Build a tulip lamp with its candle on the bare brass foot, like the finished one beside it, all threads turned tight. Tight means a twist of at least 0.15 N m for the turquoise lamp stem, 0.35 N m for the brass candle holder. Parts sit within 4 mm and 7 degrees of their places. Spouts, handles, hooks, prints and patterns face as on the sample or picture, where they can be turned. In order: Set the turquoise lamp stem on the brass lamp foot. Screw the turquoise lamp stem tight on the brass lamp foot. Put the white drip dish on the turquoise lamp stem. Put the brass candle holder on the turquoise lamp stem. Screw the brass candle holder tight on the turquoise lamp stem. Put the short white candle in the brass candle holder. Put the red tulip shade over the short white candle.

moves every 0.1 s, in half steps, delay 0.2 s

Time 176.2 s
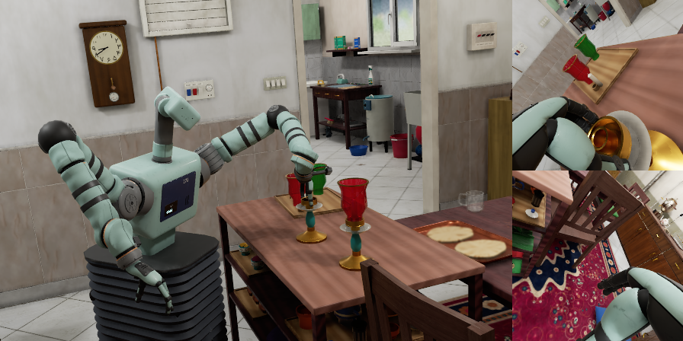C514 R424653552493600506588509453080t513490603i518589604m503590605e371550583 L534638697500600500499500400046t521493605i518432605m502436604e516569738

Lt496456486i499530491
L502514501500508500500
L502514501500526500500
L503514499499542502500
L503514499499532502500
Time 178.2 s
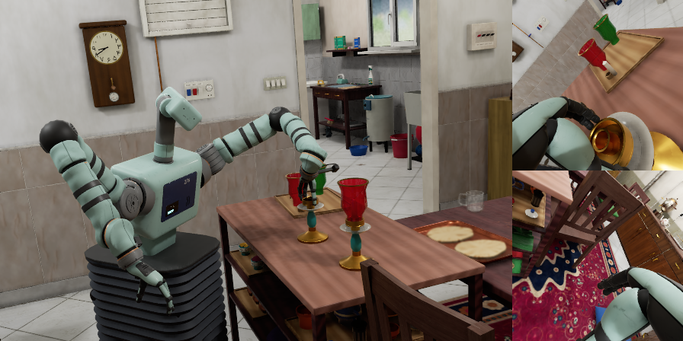C514 R424652552493600506588509453080t513490603i518589604m503590605e371549583 L535637697500600500540500408067t517500604i517420605m503421605e517571737

L499498502500420500500t498499500
L498486504500450500500t499498500
L498472506498482499500
L496468514498486499500
L498474532500478500500
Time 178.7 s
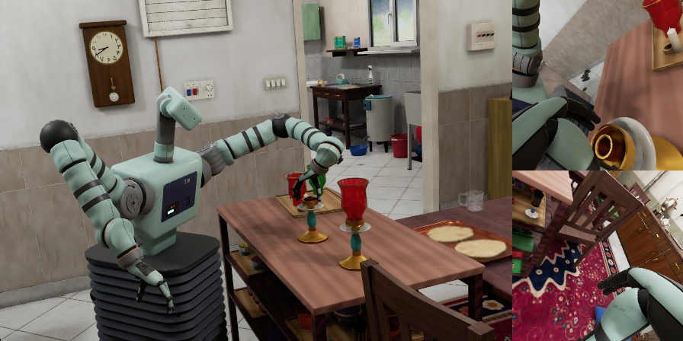C514 R424652552493600506588509453080t513490603i518589604m503590605e370549583 L536636697500600501586501449065t513500604i518422605m503422605e519578743

L501488555500470500500
L502500572500466500500
L501508585500466500500
L501514590500466500500
L501516591502464501500
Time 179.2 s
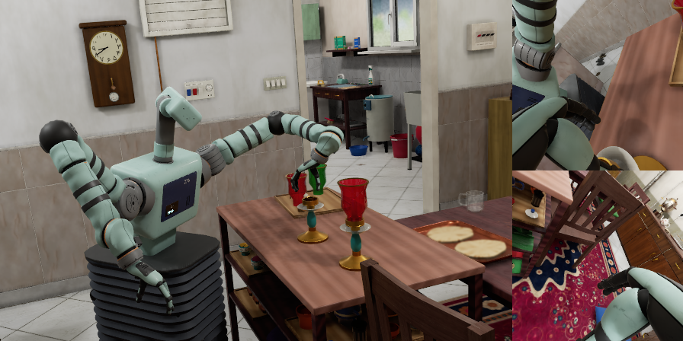C514 R424652552493600506588509453080t513490603i518589604m503590605e370549583 L536630710500600500597500474064t513499604i518422605m503422605e515577756

L500520593502464501500
L502522594500466500500
L501524596500466500500
L502526594500464500500
L501526591502464501500
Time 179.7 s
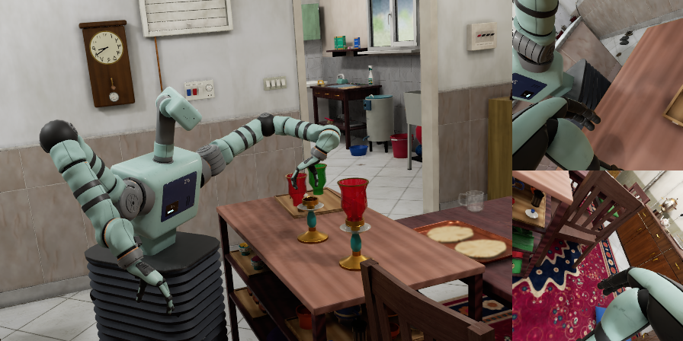C514 R424652552493600506588509453080t513490603i518589604m503590605e371549583 L537634734500600499600500505064t513499604i518422605m503422605e504581775

L501528590502466501500
L501530585500466500500
L500532578501466498500
L499534569503466499500
L500530546502472501500
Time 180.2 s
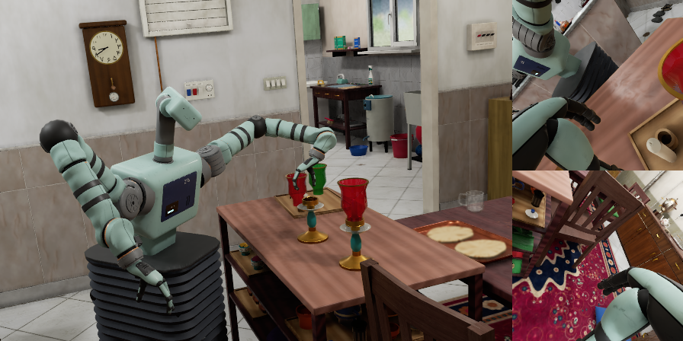C514 R424652553493600506588509453080t513490603i518589604m503590605e371549583 L538641759499600499592501538064t513499604i518422605m503422605e494584787

L499522523500480500500
L499512508501490498500
hold
hold
hold
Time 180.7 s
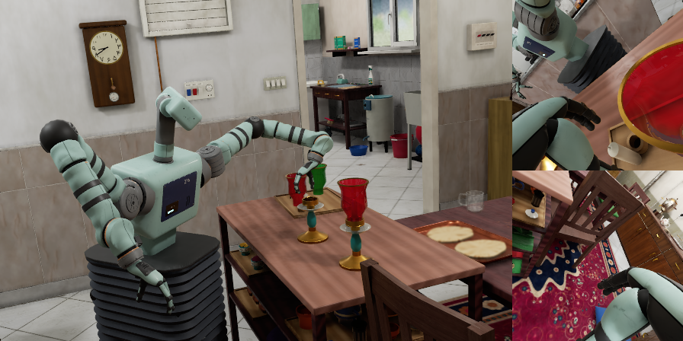C514 R424652553493600506588509453080t513490603i518589604m503590605e371549583 L538647770500600500581500558064t513499604i518422605m503422605e491585789

hold
L497502497
hold
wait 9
Le501504503
hold
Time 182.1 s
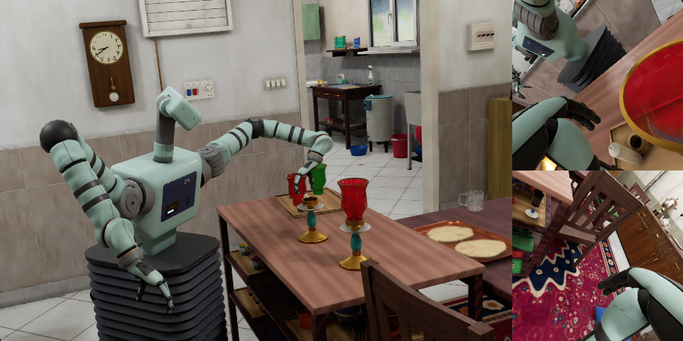C514 R424652553493600506588509453080t513490603i518589604m503590605e371549583 L538647770500600500582500558064t513499604i518422605m503422605e490585789

L498502499
Le502494501
Le503496499
Le502498501
Le502502501
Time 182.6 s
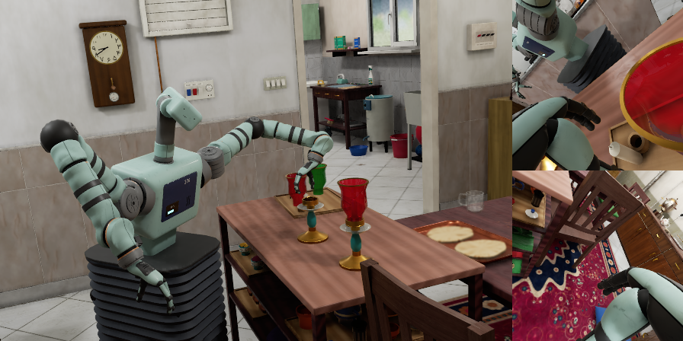C514 R424652553493600506588509453080t513490603i518589604m503590605e371549583 L538647770500600500582500558064t513499604i518422605m503422605e490585789

Le495528511
Le494538515
Le489548521
Le486564529
Le480574533
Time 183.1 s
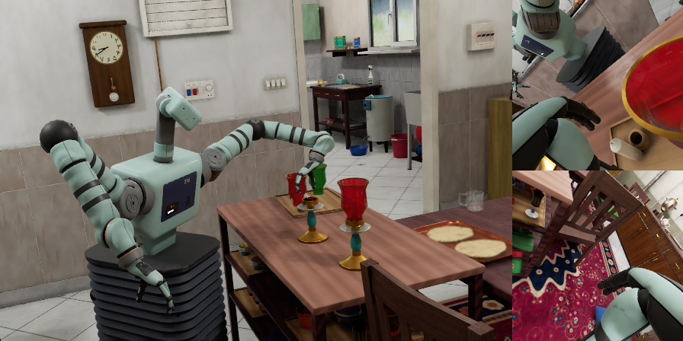C514 R424652553493600506588509453080t513490603i518589604m503590605e371550583 L540647769500600501582499557064t513499604i518422605m503422605e491587789

Le479564528
hold
hold
hold
L497500497
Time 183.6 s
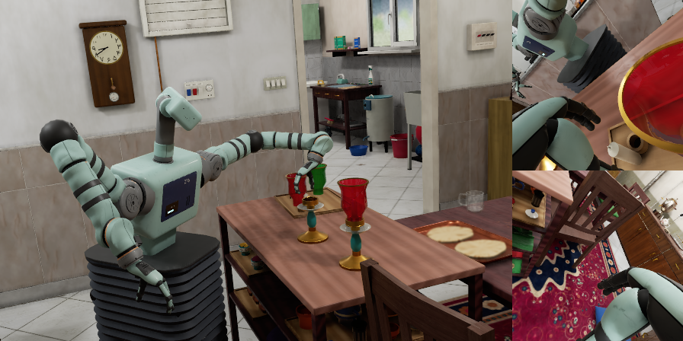C514 R424652553493600506588509453080t513490603i518589604m503590605e371550583 L538648770500600500581500558064t513499604i518422605m503422605e489600794

L496502498t500498500i500504500m500502500
L496510500t500492500i500509500m500508500
L498522499t500488500i500514500m500512500
L498534499t500488500m500512500
L498538499t500496500i500505500m500505500
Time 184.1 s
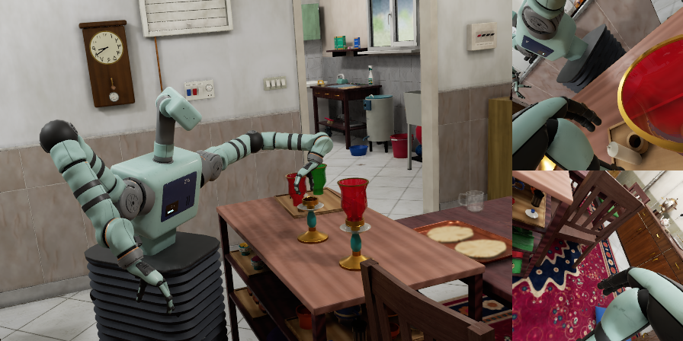C514 R424652553493600506588509453080t513490603i518589604m503590605e371550583 L538649770500600500582500558055t513495605i518428605m503427606e488600794

L498536499t500497500i500502500m500504500
L496528498i500502500m500502499
L496516498t501485497i500510498m500506498
Lt500498500i500501500m500501500
Lt501487498i500507499m500504499
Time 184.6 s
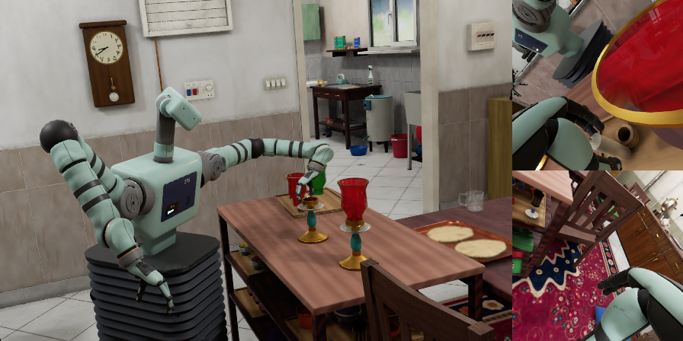C514 R424652553493600506588509453080t513490603i518589604m503590605e371550583 L538658769500600500582500558037t513486605i518437605m503436605e489606794

Lt499505501i500495501m500498501
hold
hold
L497500501
Lt500502500
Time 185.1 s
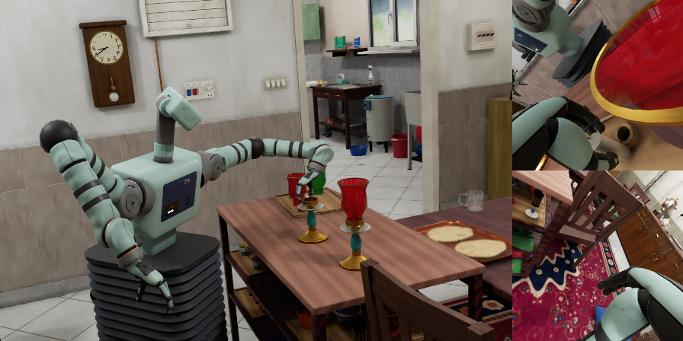C514 R424652553493600506588509453080t513490603i518589604m503590605e371550583 L538658769500600500582500558030t513481604i518439605m503438605e489607795

L497500501
hold
hold
hold
Lt500496500i500503500m500504500
Lt500495500i500504500m500505500
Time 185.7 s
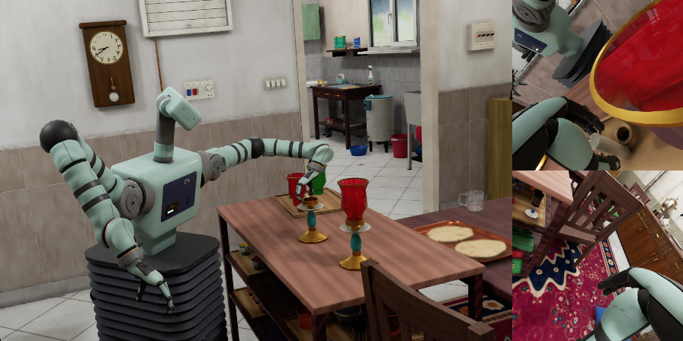C514 R424652553493600506588509453080t513490603i518589604m503590605e371550583 L538658770500600500582500558035t512485604i518437605m503437605e489607795

Li500504500m500505500
Lt500496500i500504500m500505500
Lt500496500i500504500m500505500
Lt500496500i500504500m500505500
Lt500496500i500504500m500505500
Lt500496500i500504500m500505500
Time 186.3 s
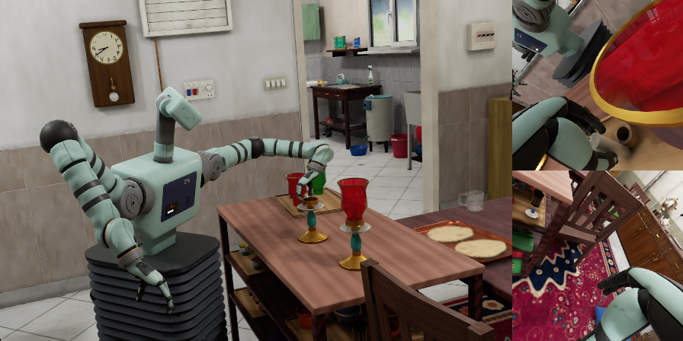C514 R424652553493600506588509453080t513490603i518589604m503590605e371550583 L538658770500600500582500558023t512479604i518442605m503444605e489607795

Lt500496500i500504500m500505500
Lt500496500i500504500m500505500
Lt500501500i500504500m500501500
Li500505500m500500499
Lt500495499i500501500m500503499
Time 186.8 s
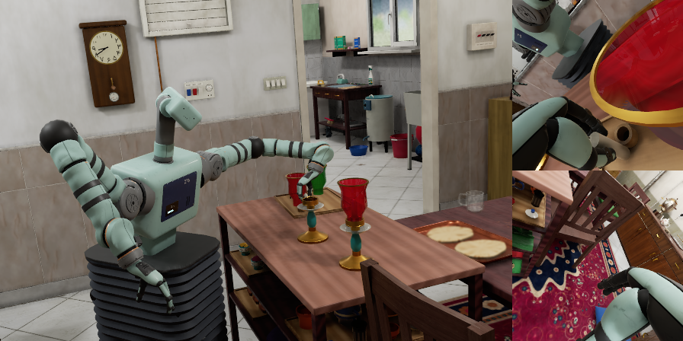C514 R424652553493600506588509453080t513490603i518589604m503590605e371550583 L538658770500600500582500558014t513475605i518448605m503449606e489606795

Lt501488497i500503498m500504498
Lt501486496i500503498m501505498
Lt501488497i500505498
L497496501m501505498
L497484501t500490497
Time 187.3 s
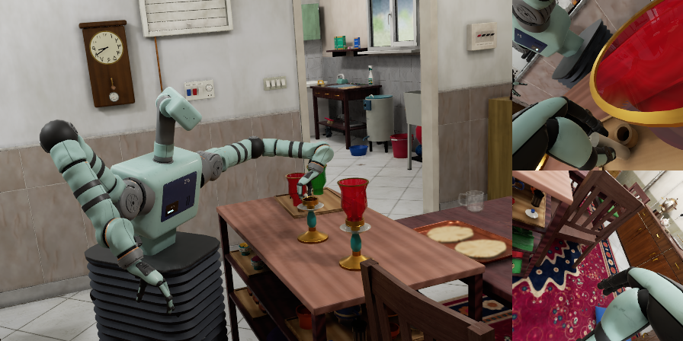C514 R424652553493600506588509453080t513490603i518589604m503590605e371550583 L538658770500600500582500558011t513474604i518449605m503450605e489607795

L496470498m500506498
L496462498e501476498
L498456499
L497460501
L496472500
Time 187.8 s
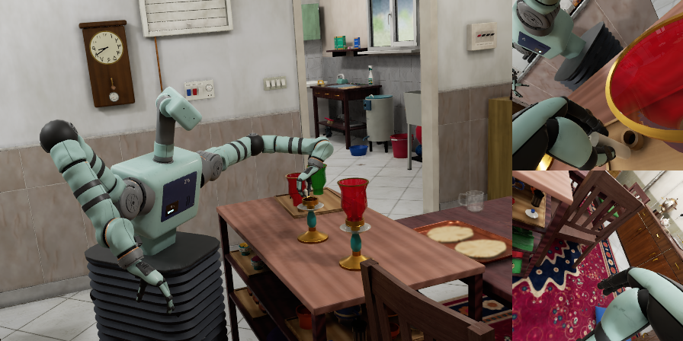C514 R424652553493600506588509453080t513490603i518589604m503590605e371549583 L538652770500600500582500558011t513473604i518449605m503450606e489603795

L496486498
hold
hold
L497496488500498500500
L496488472500496500500
